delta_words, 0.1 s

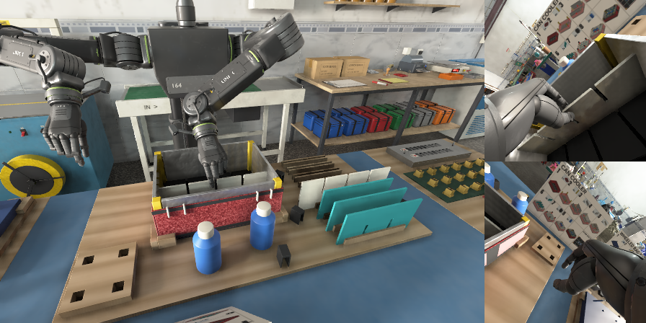R -355 277 460, 0 100 0, 27 1 -96, 14, tips 13 21 105, 13 57 105, 5 36 62, -8 34 56, -18 33 50. L -75 372 499, 10 99 -11, -33 14 93, 0, tips 13 -31 104, 13 -47 106, 6 -38 53, -9 -36 47, -18 -33 44. Base. Camera 482, 1 52 85, 100 -1 0

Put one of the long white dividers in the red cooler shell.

R right 0 tipaway 0 open 1t500500500i500500500m500500500l500500500 L right 1 near 2 open 5t500505500i500495499r500500501l501500501 B500500500
